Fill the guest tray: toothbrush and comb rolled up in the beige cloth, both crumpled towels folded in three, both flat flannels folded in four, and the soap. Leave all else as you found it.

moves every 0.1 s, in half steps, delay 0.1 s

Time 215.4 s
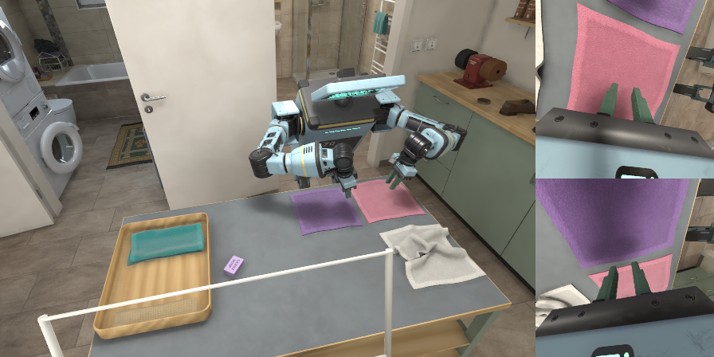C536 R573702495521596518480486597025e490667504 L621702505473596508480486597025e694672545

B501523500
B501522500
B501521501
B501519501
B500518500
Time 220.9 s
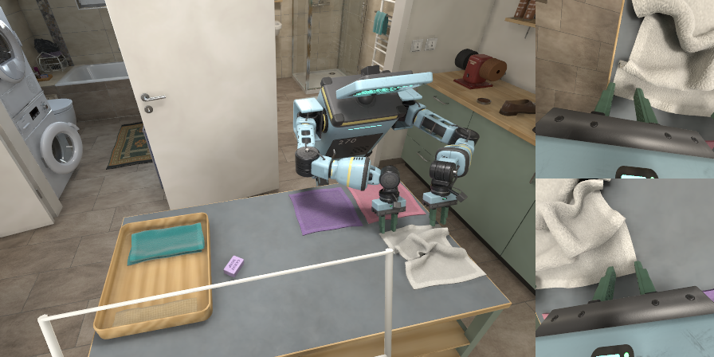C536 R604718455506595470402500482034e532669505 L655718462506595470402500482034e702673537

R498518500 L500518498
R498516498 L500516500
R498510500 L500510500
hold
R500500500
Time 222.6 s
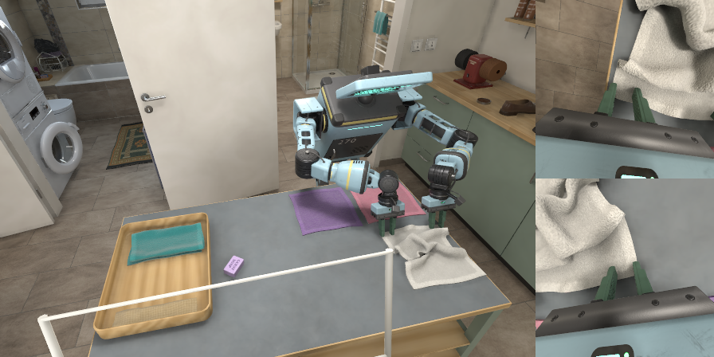C536 R604723455506595469402500482029e532671505 L655722461506595469402500482029e701675537

R504508501 L496510499
R504508501502500500496 L496510499502500500496
R504510501
R504510501500500502496 L496510499502500500496
L494510499
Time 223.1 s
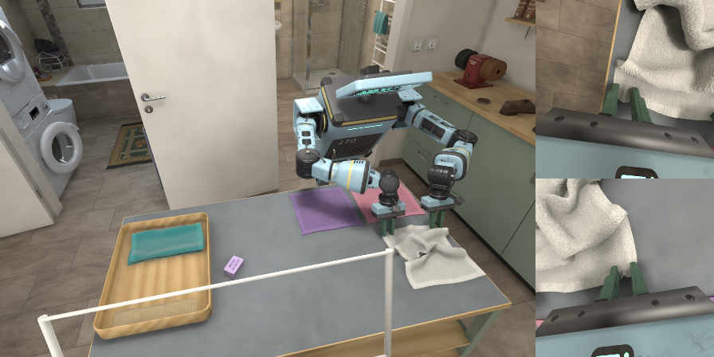C536 R605723455506595470402500482020e533671505 L655722461506595469402500481021e701675537

R504508501502500500496 L496510499500500500496
L494510499
R504510501500500500494 L496510499502500500493
R506508501500500500494 L494512499502500500493
R504508501
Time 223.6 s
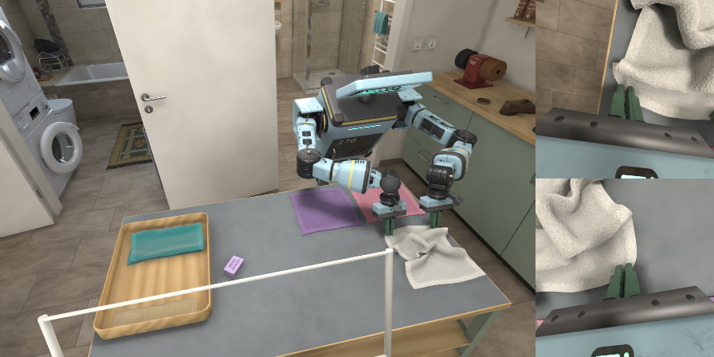C536 R606723455506595469402500482005e533671505 L653722461506595469402500482005e700675537

R504510501 L498510498
hold
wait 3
R502504498 L498506498
R502496498 L498498498
R503484496500498500500 L498486498500500500500
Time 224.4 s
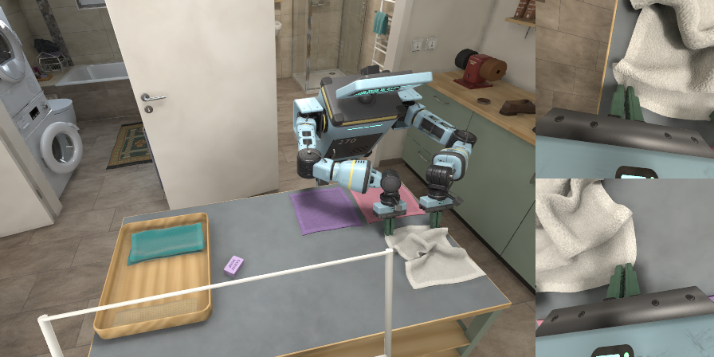C536 R606723455505595469402500482005e534671505 L653722461506595469402500481005e700675536

R503472494 L501474496498500500500
R501460494498498500500 L501462496496500499500
R502452492496500499500 L501452494496500499500
R502446488494500499500 L502446492494500499500
R503440486493500497500 L502442488492500498500
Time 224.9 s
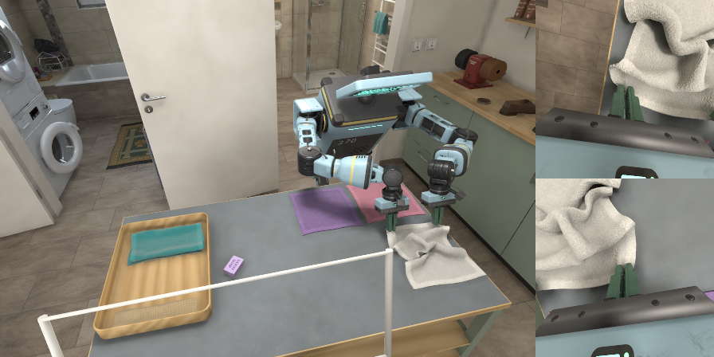C536 R607716454506595468402500481004e534667505 L653716460506594468402500482005e700672536

R503436484492500498500 L503438486492500498500
R503434482492500498500 L503434486492500498500e494462497
R504432480492500498500 L503430484492500498500e491458496
R504430480492500498500 L503430484492500498500e490462498
R504426480492500498500 L501428484492500498500
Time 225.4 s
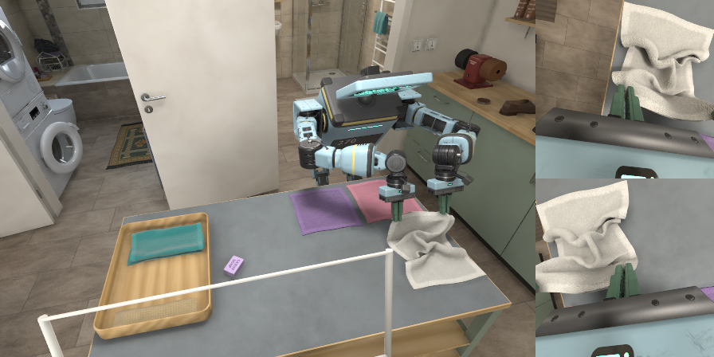C536 R608697450508592461402500481004e536659505 L654697457508592461402500482005e699663536

R503432482492500498500 L503430484492500498500
R503430482490500498500 L503428484492500498500
R503428482490500498495 L503428484490500498500
R503426482490500498500 L503428484490500498500
R503426482492500498500 L503426484490500498500
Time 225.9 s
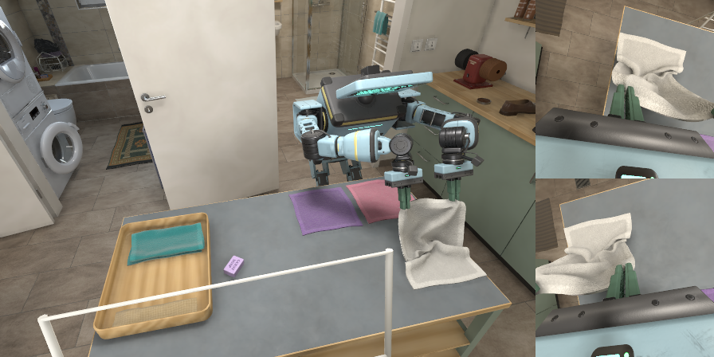C536 R609677445509588454402500481004e539649507 L654677453509588454402500482005e695654535

R504426480492500498500 L503424484490500498500e479454502
R504426480490500498500 L503426484490500498500
R503428484490502498500 L503430484492500498500
R503432484492500498500 L503434486492500498500
R502448488494500499500 L502448488494500499500
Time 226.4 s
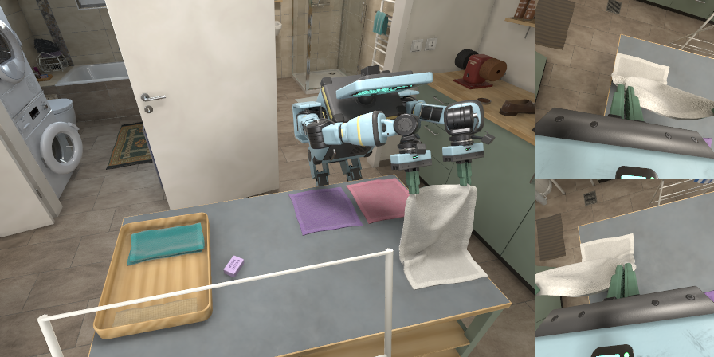C536 R610657440511584447402500481003e545640509 L655657448510584447402500482005e689643536

R502466492494500499500 L502464492496500499500
R501482494 L501482496
hold
hold
hold
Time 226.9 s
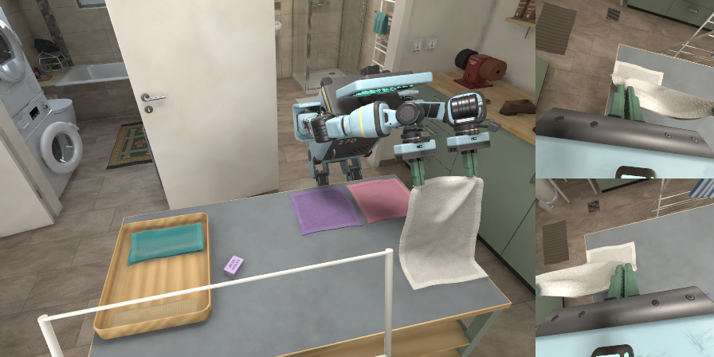C536 R610649438511582444402500481003e549636511 L656649447510582444402500482005e685639536

L500500500
R500496500 L500494500
R500484502e502484502 L500482500498500500500e499482504
R500468502e503470507 L500468502e499468506
R500454502e504458509 L499454504e493458507
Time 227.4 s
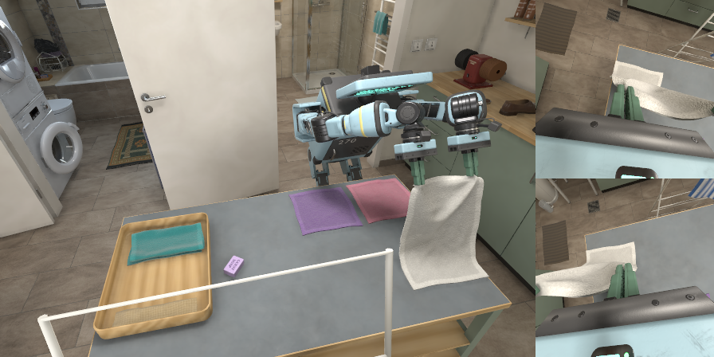C536 R610647438511582444402500481003e549635512 L656647447510582444402500482005e685637537

R500448502498500500500e508454510 L500450502e487452506
R500448502e508454512 L500448500e486452508
R500456502e508458510 L500454500498500500500e489456506
R500464502e507464507 L500464502e495462505
R500466500e505466507 L500466502e493466505
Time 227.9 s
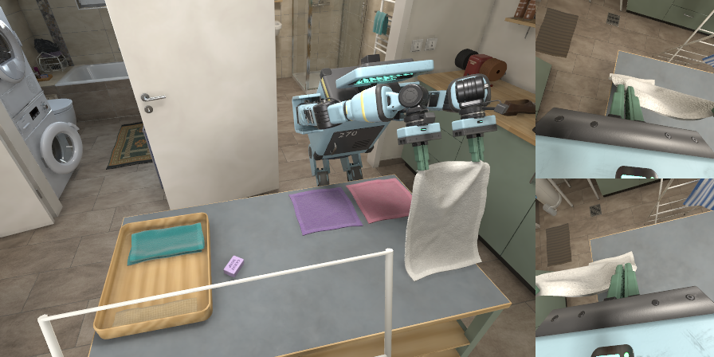C536 R610634439511582443402500481003e551623515 L656634447510582443402500482005e682625539

R500464500e507464507 L500464500e491464504
R500458500e506458509 L500460500e489458506
R500456502e508454514 L500456502e486452509
R500458502498500500500e508456514 L500458502e488454510
R500466500e508464512 L500466502e488464508
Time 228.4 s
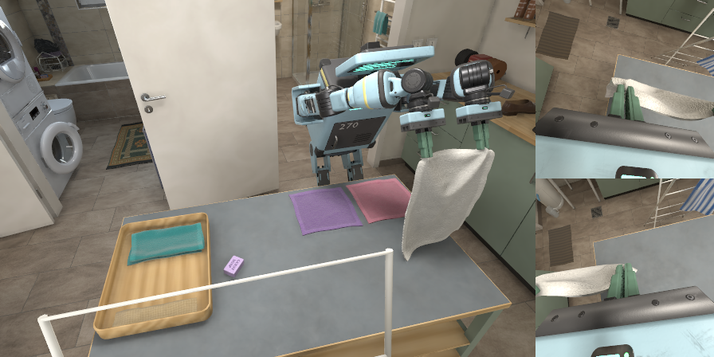C536 R610623439511582443402500481003e553611517 L655623448510581443402500482005e680614541

R500468500e510464512 L500466500e486462508
R500466500e513462515 L500466498e482460511
R500472500e515466515 L500470500e482464509
R500480500 L500480500e484466511
R498488498 L500488498
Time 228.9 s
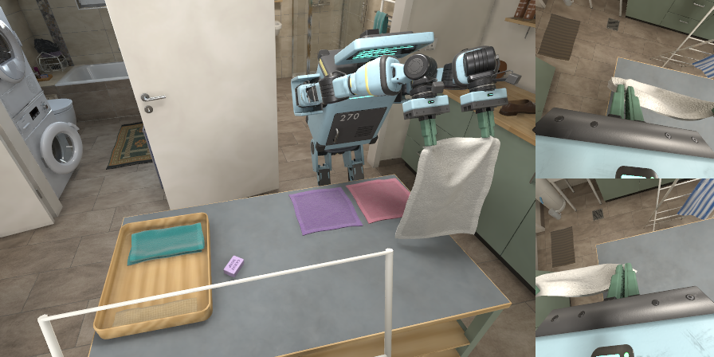C536 R610613439512581443402500481003e556601521 L655613448510581443402500482005e675603543

R500492500
Re507486507
R500494500500500500500e504490503 Le500502498
R500490500502500500500e516484511 L500490500e485492503
R501496496502500500500e523480517 L501496496502500500500e474480509
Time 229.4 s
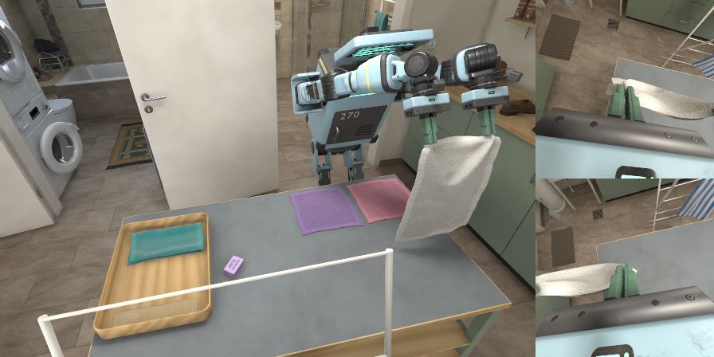C536 R610612439511582443402500481003e557600522 L656612447510582443402500482005e674601544

R501512494 L501512494
R501520494
hold
R498488500500500500500
hold
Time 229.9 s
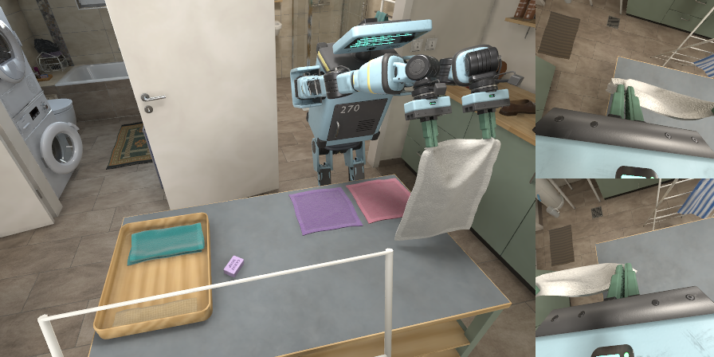C536 R610614437511582444402500481003e560598524 L656614446510582444402500482005e670600545

hold
hold
hold
hold
hold
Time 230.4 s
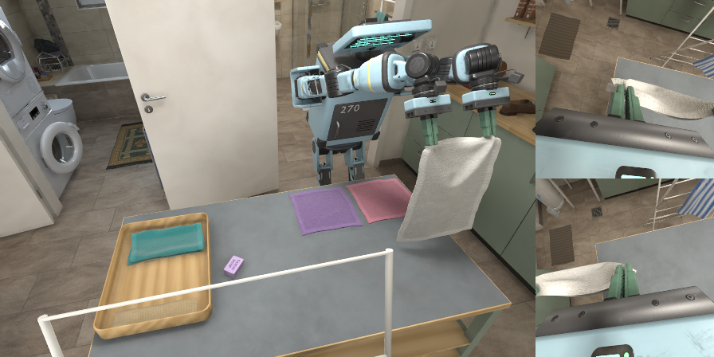C536 R610613438511583445402500481003e560598524 L656613446510582444402500482005e670599545

hold
hold
hold
hold
hold
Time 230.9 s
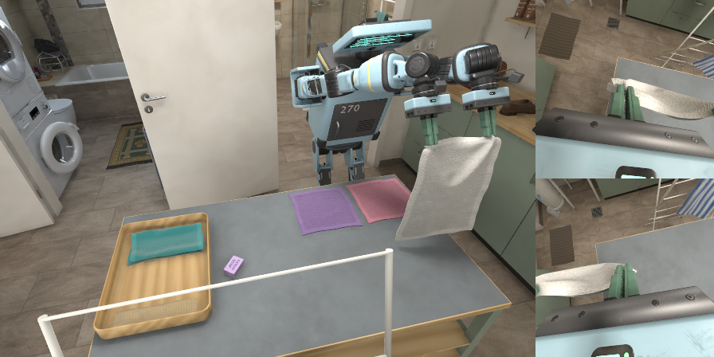C536 R610613438511583445402500481003e560598524 L656613447510582444402500482005e670599545

hold
hold
hold
hold
hold
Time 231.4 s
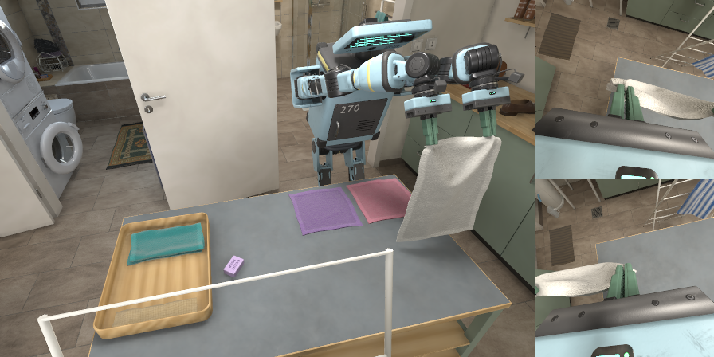C536 R610613438511583445402500481003e560598524 L656613447510582444402500482005e670599545

hold
hold
hold
hold
hold
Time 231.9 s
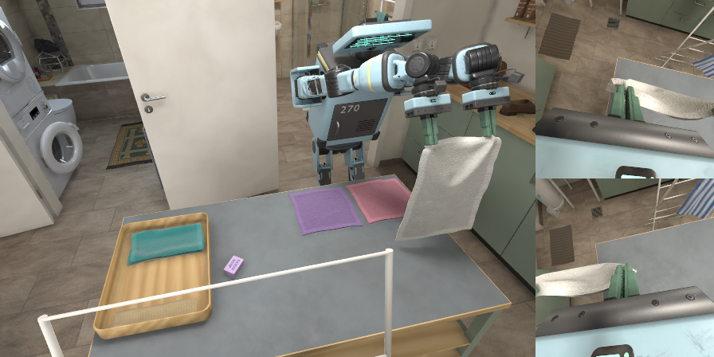C536 R610613438511583445402500481003e560598524 L656613447510582444402500482005e670599545

hold
hold
hold
hold
hold
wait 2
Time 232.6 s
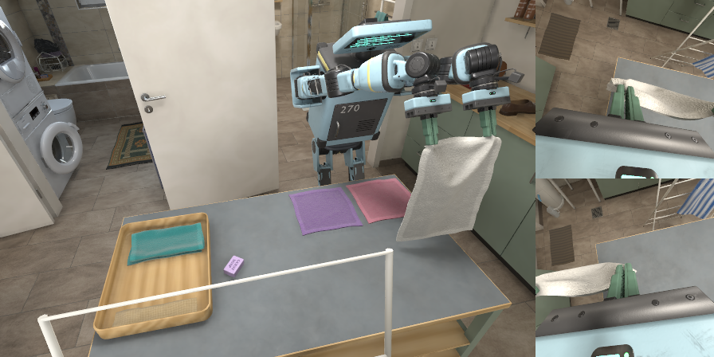C536 R610613438511583445402500481003e560598524 L656613447510582444402500482005e670599545

R500494500494500499500 L500496500496500497500
R500486498490502498500 L500492498491500496500
R499478496484502497500 L503488496484500497500
R501472496478500496500 L503486494478500498500
R501470496476500495500 L503484494476500495500
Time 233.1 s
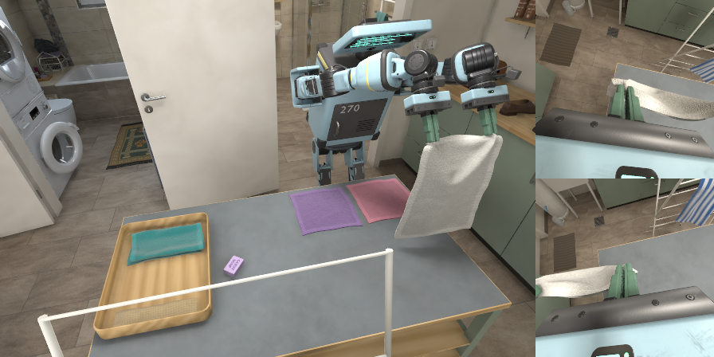C536 R610609437512577437402500482003e556597523 L656611446512577437402500481005e675600545

R501472496477500493500 L501484496476500495500
R501476496481500494500 L501486496482500497500
R498484498488500498500 L500492498488500498500
R500492498494500501500
L500498500498500500500
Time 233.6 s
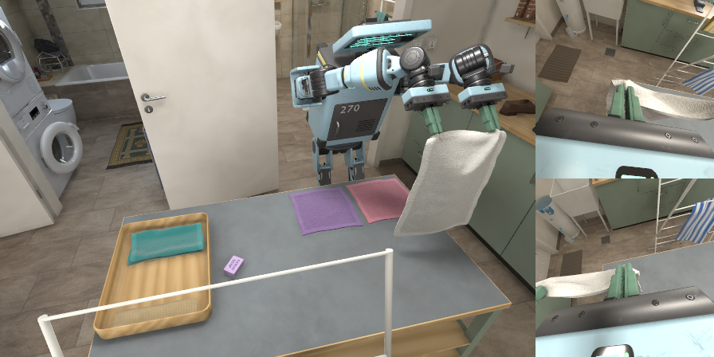C536 R610603437514565425402500482003e547596522 L656607445515565425402500481005e685601547

hold
L500498500
hold
hold
hold
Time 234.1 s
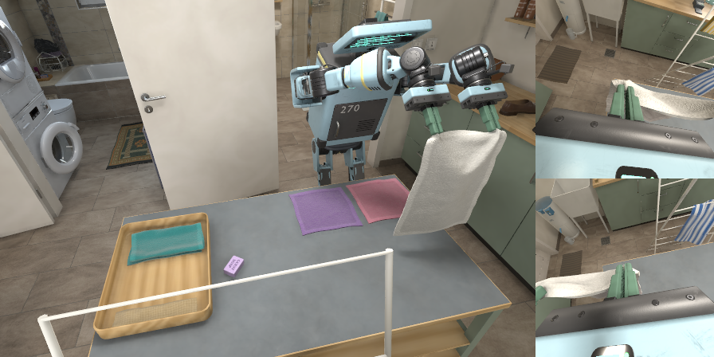C536 R610603436514564425402500482003e547596522 L656607445515564425402500481005e685602547

hold
hold
hold
hold
hold
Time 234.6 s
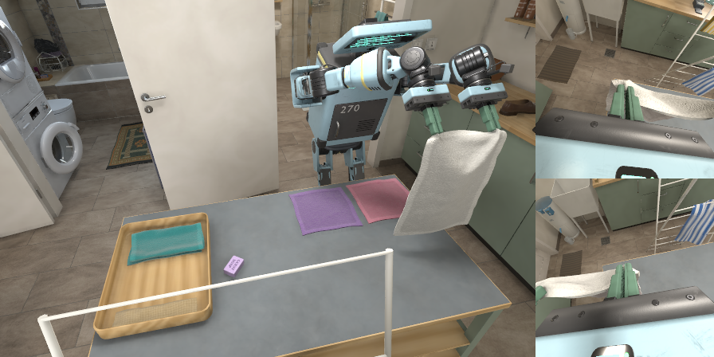C536 R610603436514565425402500482003e547596522 L656607445515564425402500481005e685602547

hold
hold
hold
hold
hold
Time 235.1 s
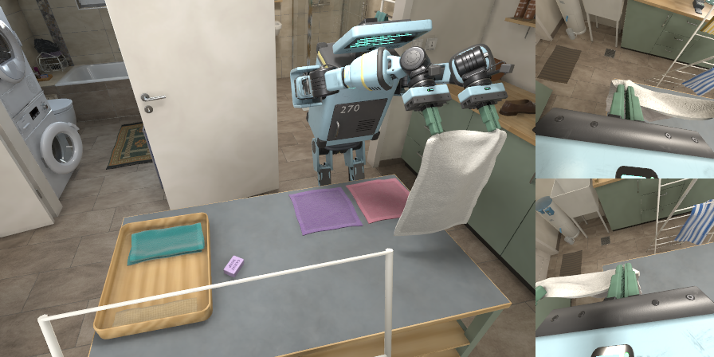C536 R610603436514565425402500482003e547596522 L656607445515564425402500481005e685602547

hold
hold
B500499500
B500497500
B500495500
L498500500 B500494500
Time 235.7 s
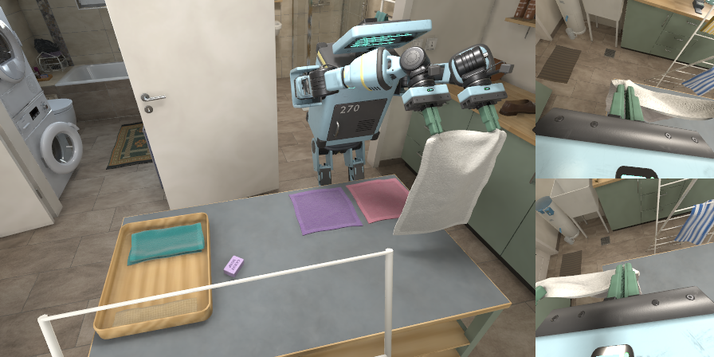C536 R609603436514565425402500482003e546596522 L656607445515564425402500481005e685602547

B500493500
B500491500
B500489500
B500488499
B500486499
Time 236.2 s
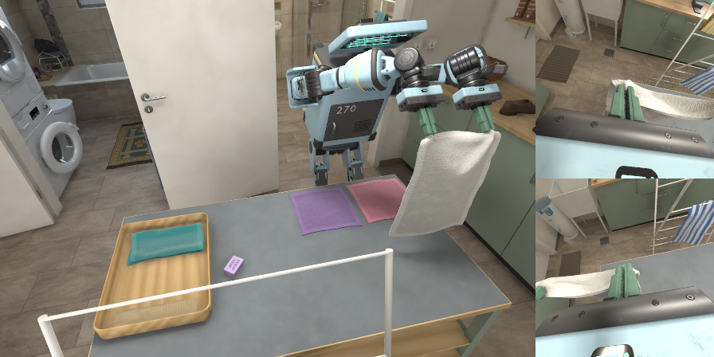C536 R605603435514565425402500482003e542596521 L652607444515564425402500481005e681602546

B500485500
B500483500
B500482500
B500481500
B500479499
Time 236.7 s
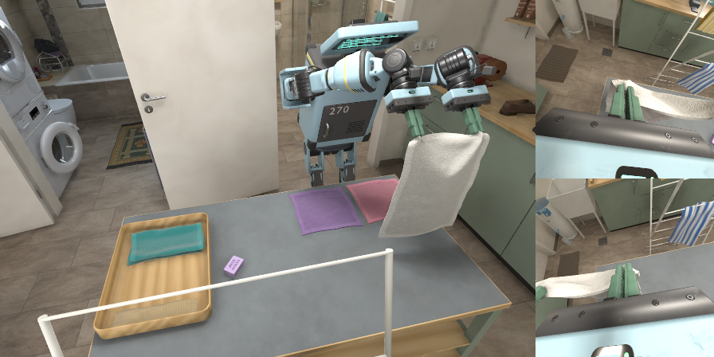C536 R597603434514565425402500482003e533596520 L643607442514564425402500481005e672602544

B500477499
B500476500
B500475500
B500474499
B500473499
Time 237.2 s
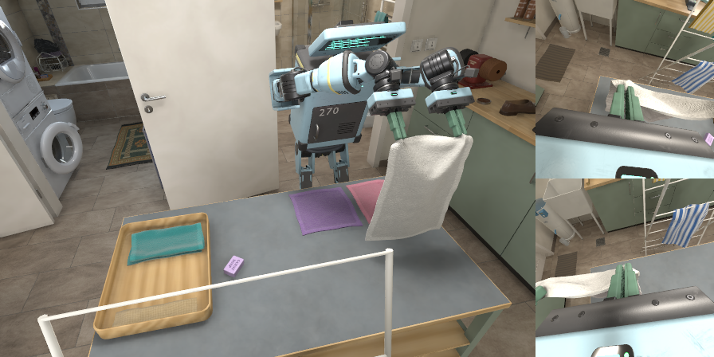C536 R582603431513565425402500482003e521596518 L629607440514564425402500482005e660602542

B500472500
B500470500
B500469499
B500468499
B500467499
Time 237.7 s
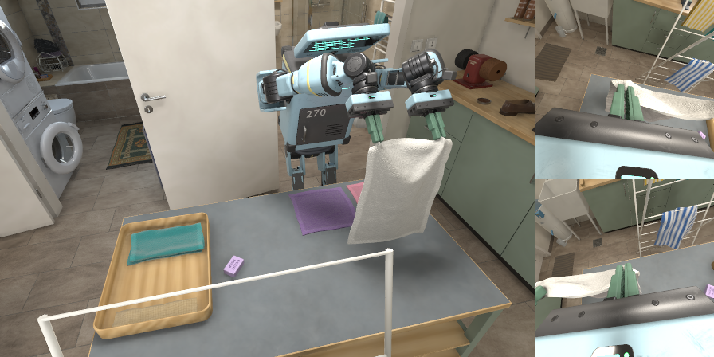C536 R566603428513565425402500482003e505596515 L612607437514564425402500482005e644602539

B500466500
B500465500
B500464499
B500464499
B500463499
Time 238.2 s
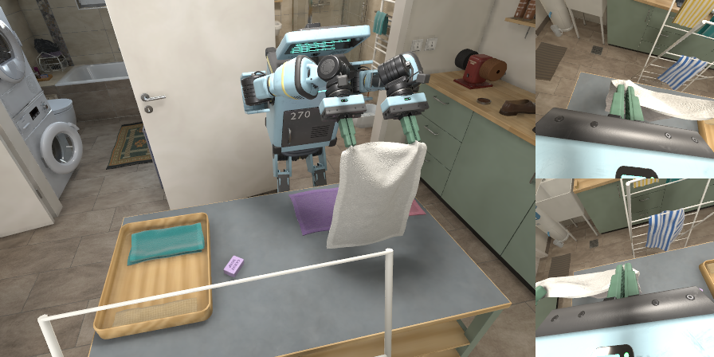C536 R547603425513565425402500483003e486596512 L593607433514564425402500482005e625602535

B500462499
B501462499
B501461500
B500461500
B500460499
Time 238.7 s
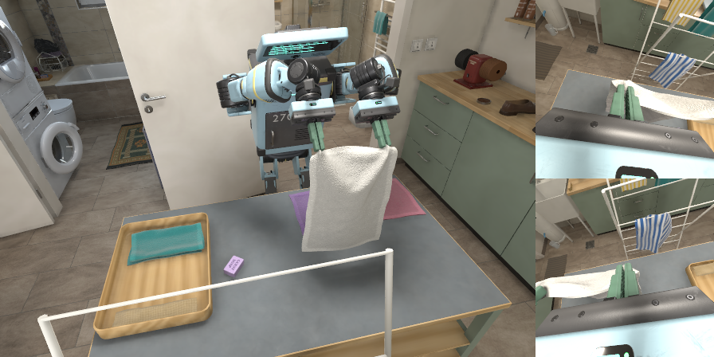C536 R526603421513565425401500483003e466596508 L572607429514564425402500482005e605602531

B500460499
B500460499
B500459499
B500459499
B500459500
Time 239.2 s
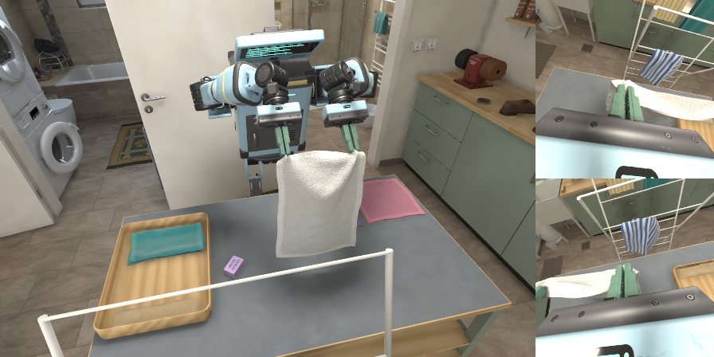C536 R504603417513565425401500483003e444596504 L550607425514564425402500483005e583602527

B500459500
B500459499
B500459499
B500459499
B500460499
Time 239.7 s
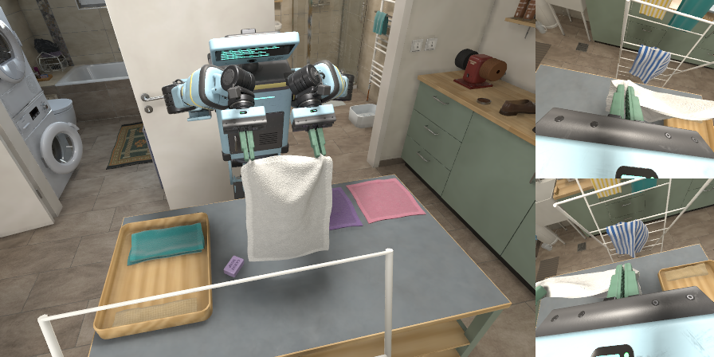C536 R483603413512565425401500483003e421596500 L530607421513564425401500483005e560602523

B500460499
B500460499
B500460499
B500460500
B500461500
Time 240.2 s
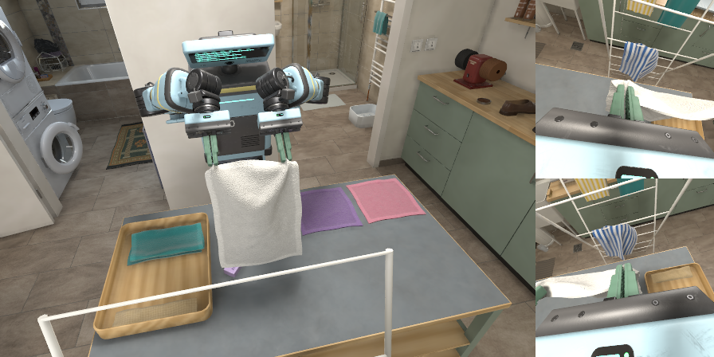C536 R459603409512565425401500484003e399596497 L505607417513564425401500483005e539602519

B500462499
B500462499
B500463499
B500464499
B500465499
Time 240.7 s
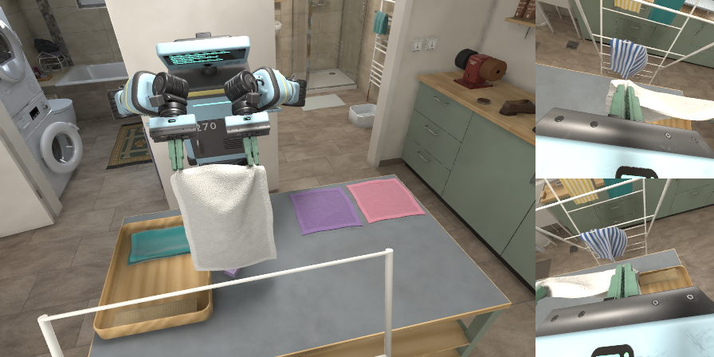C536 R438603406512565425401500484003e379596493 L484607413513564425401501483005e518602515

B500465500
B500466500
B500467499
B500468499
B500469500
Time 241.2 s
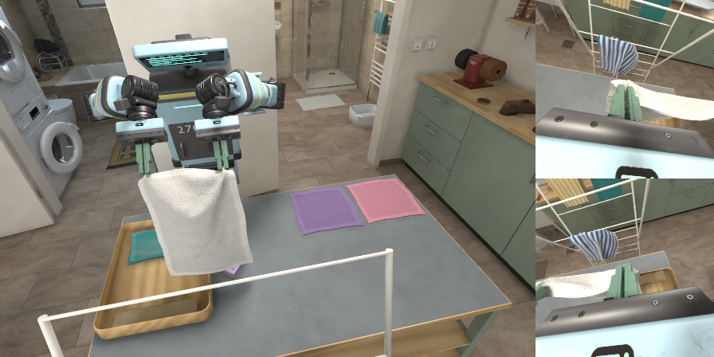C536 R419603402512565425401500484003e360596490 L465607410513564425401501484005e499602512

B500470500
B500471499
B500473499
B500474500
B501475500
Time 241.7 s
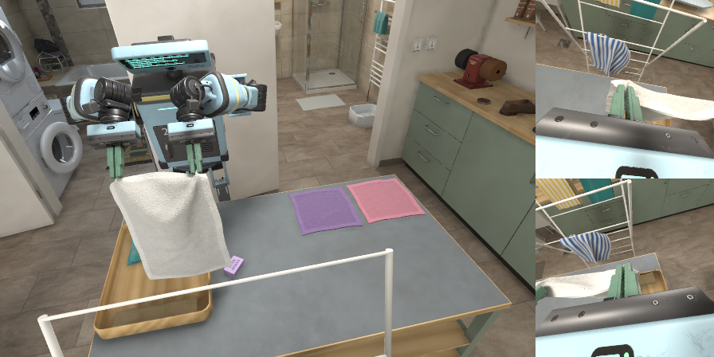C536 R403603400512565425401500484003e344596488 L449607407513564425401501484005e483602509

B501476499
B500478499
B500479500
B500481500
B500482500
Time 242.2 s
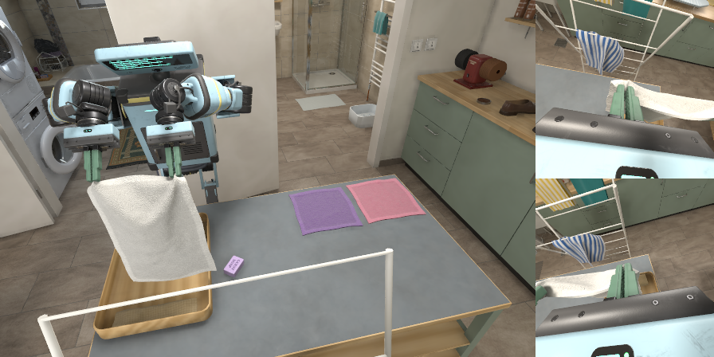C536 R391603398512565425401500484003e331596486 L437607405513564425401501484005e470602506

B500483499
B500485500
B500487500
B500488500
B500489499
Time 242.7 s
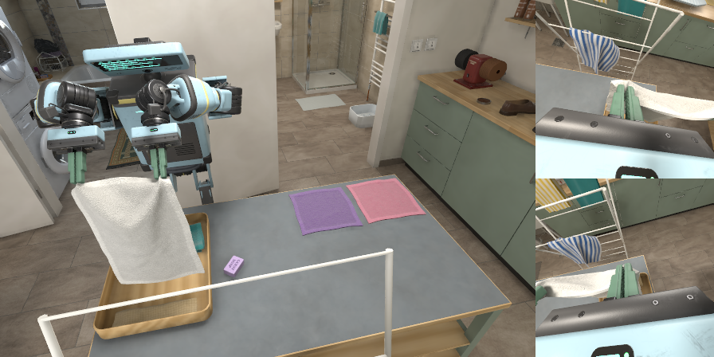C536 R382603396512565424401500485003e322596484 L429607404513564425401501484005e462602505

B500491500
B500492500
B500494500
B500496500
B500497500
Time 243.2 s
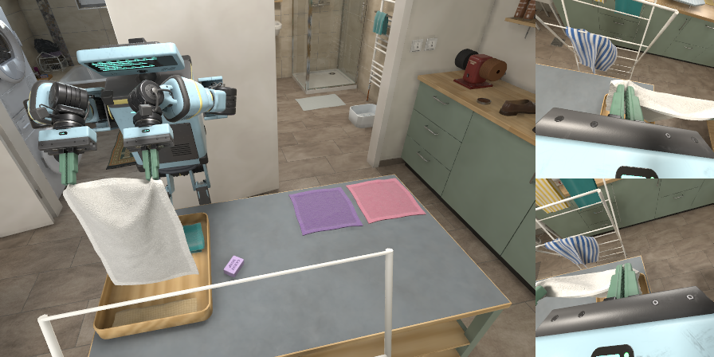C536 R378603396512565424401500485003e317596484 L424607403512564425401501484005e457602504

hold
hold
hold
hold
hold
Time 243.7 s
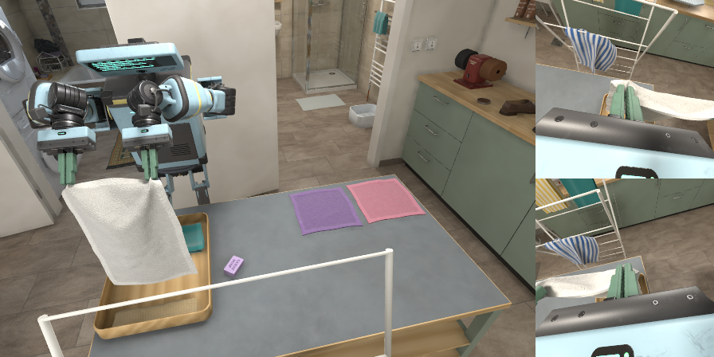C536 R378603396512565424401500485003e317596483 L424607403512564425401500484005e456602504

hold
hold
hold
hold
hold
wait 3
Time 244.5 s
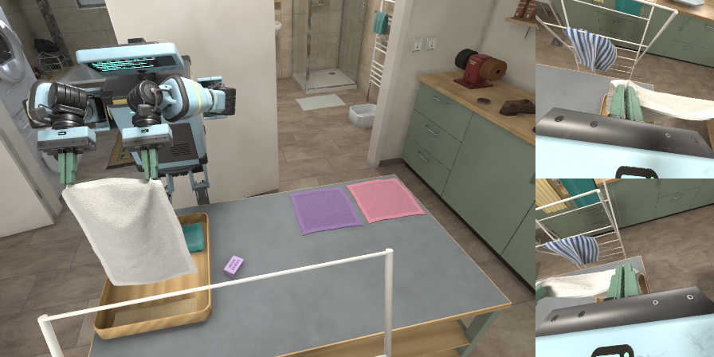C536 R377603396512565424401500485003e317596483 L424607403512564425401500484005e456602504

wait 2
R501504496 L501504496
R503508492498500500500 L503508492498500500500
R504512487 L504516487
R505516483498500500500 L507520485498500500500
R507520483496500499500 L505524485496500499500
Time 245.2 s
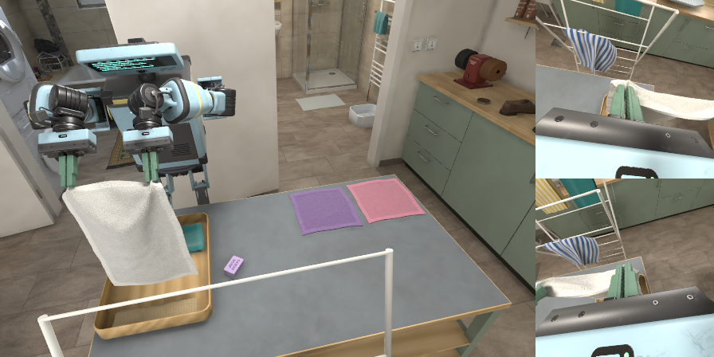C536 R378605394512564424401500485003e318597483 L424609401513564424401500484005e456603503

R507522485 L505526485
R504524487496498499500 L503528484496500501500
R502526486 L502528486
R502530488 L502530488
R502530490 L501530492
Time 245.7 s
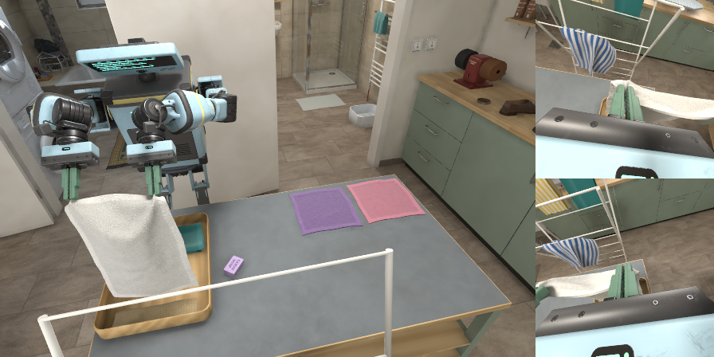C536 R379610390512562422401500484003e318601482 L426615397512562422401500484005e457608502

R501532496 L501532496502500500500
R500530502502500500500 L502532502
R497528516506500501500 L497528516506500501500
R495530530508502501500 L495530532508500501500
R492528539510502502500 L494526539508500501500e529502509
